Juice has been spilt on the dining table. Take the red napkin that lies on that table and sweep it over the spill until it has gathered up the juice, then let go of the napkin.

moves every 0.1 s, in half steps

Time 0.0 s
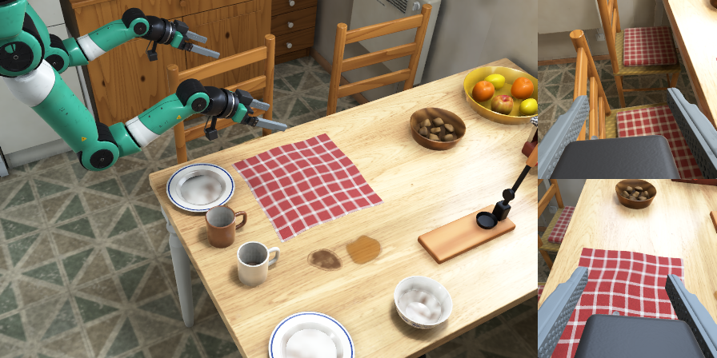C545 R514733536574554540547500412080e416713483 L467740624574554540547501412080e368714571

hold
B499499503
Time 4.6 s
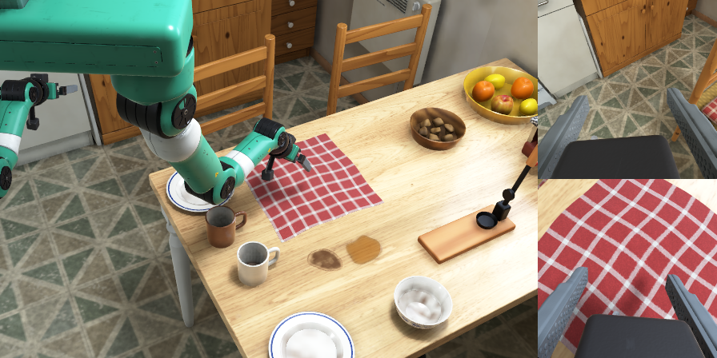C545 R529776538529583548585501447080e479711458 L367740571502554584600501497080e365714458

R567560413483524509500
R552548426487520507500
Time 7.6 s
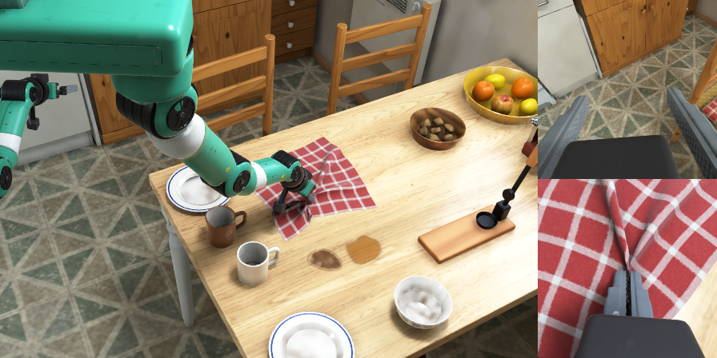C545 R539795525532586539577500437002e487708461 L367740571502554584600501497080e365714458

hold
R499506492499502502500
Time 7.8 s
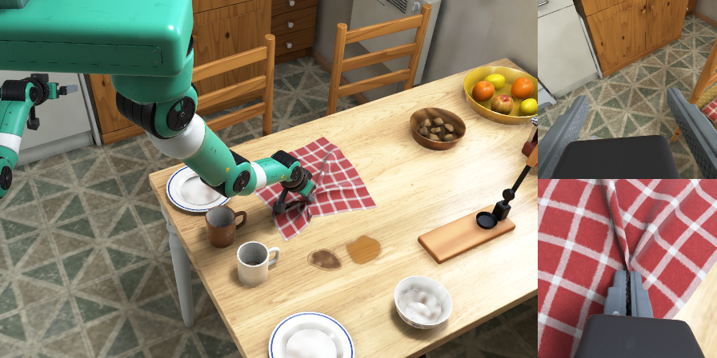C545 R539795525532586540577500437002e487708461 L367740571502554584600501497080e365714458

R515502474495508504500
R536500450491514508500
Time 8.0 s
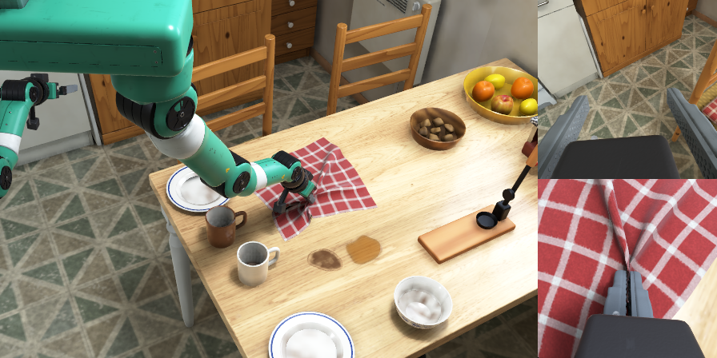C545 R540795523532587538576500435002e487708460 L367740571502554584600501497080e365714458

R563498422490524510500
R580498403492530507500
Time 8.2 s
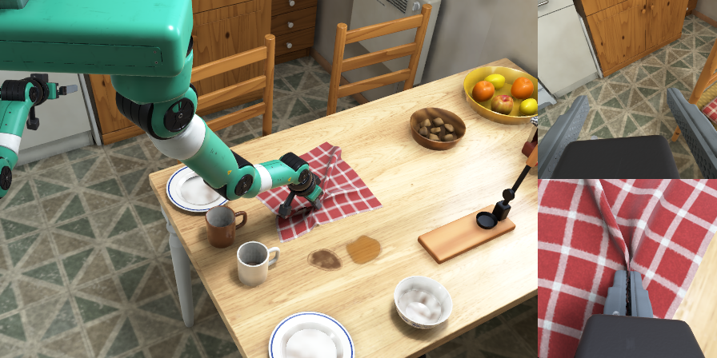C545 R544795518532588535573500432002e489708459 L367740571502554584600501497080e365714458

R590498390495536504500
R589500384496536502500
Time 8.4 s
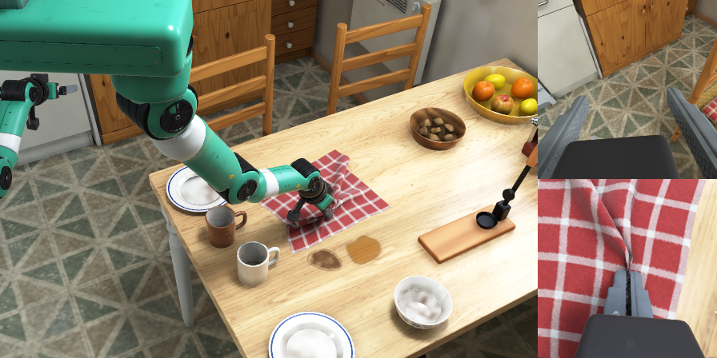C545 R553795508534589530565501424002e491708456 L367740571502554584600501497080e365714458

R582500387497536500500
R573500392497534500500
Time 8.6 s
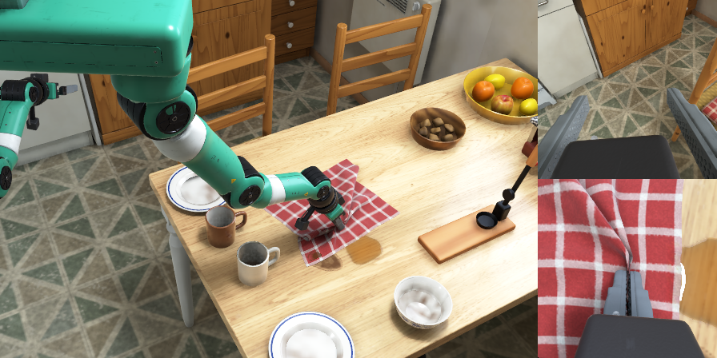C545 R560795498536590526557501418002e494708453 L367740571502554584600501497080e365714458

R564500398498530499500
R560500402500528497500
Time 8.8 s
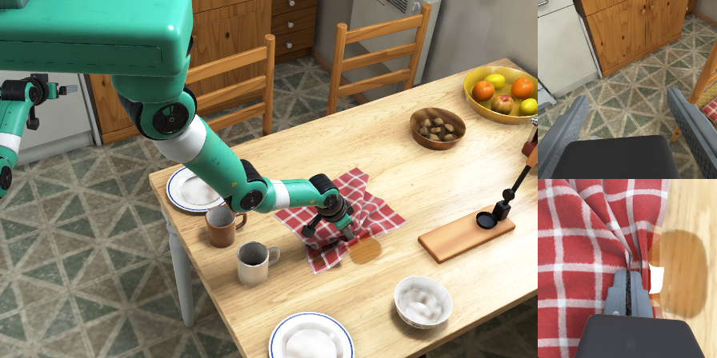C545 R565795490538590522550500413002e495708451 L367740571502554584600501497080e365714458

R556500404501528496500
R553500405501528496500
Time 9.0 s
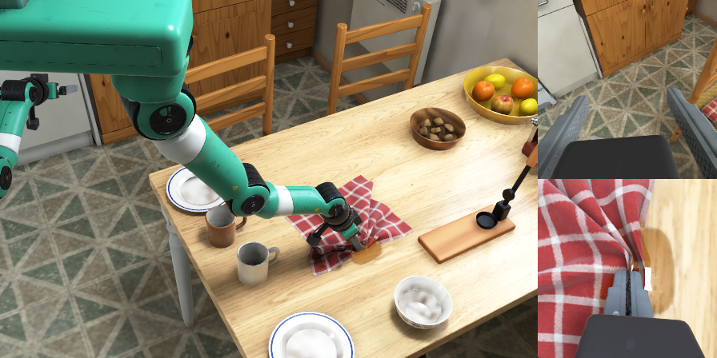C545 R568795484540589520545500411002e497708448 L367740571502554584600501497080e365714458

R544500403500528497500
R532500406498524503500
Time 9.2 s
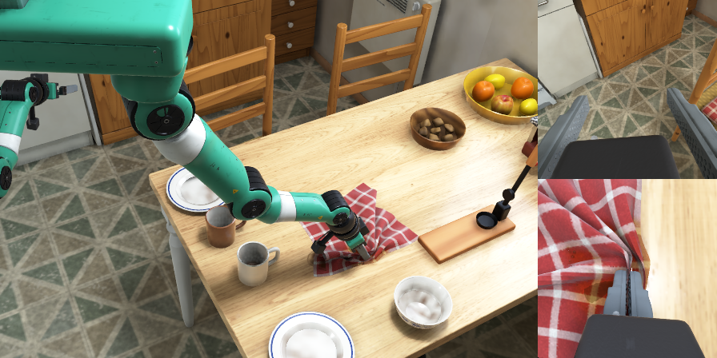C545 R573795474543589517536500407002e498708446 L367740571502554584600501497080e365714458

R496502436495514514500
R461502478491502521500
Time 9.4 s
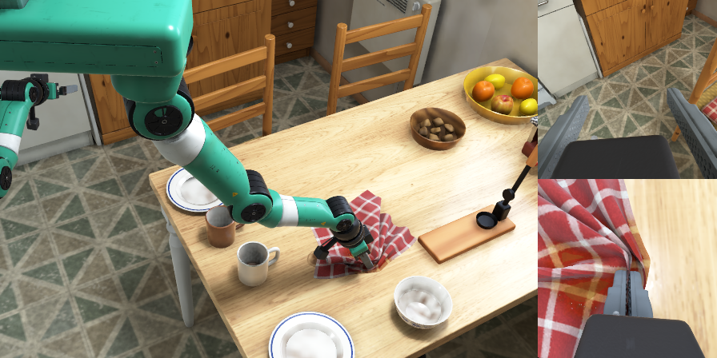C545 R573795469540590514532500405002e499708444 L367740571502554584600501497080e365714458

R440502525494490518500
R434502560495482509500
